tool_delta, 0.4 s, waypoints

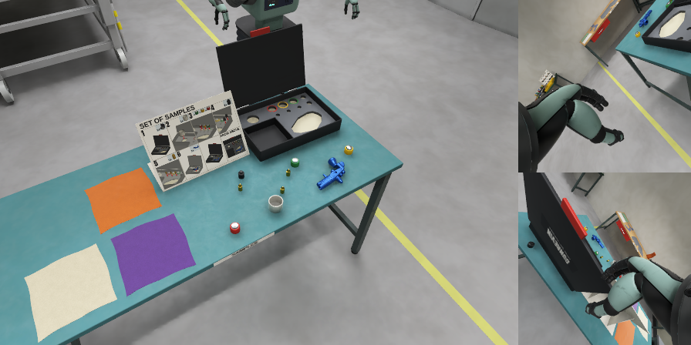R -172 762 1562, -10 99 -9, 64 0 -77, 50, tips 13 8 105, 17 71 105, 4 71 105. L 481 875 1904, 0 100 0, -50 0 87, 50, tips 13 -8 105, 18 -71 105, 4 -71 105. Base. Camera 1180, 0 75 66, 100 0 0

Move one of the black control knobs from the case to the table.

R505500497500500500501t500500500i500501499m500500500 L495500501500500500501t500500500i500500500m500500500
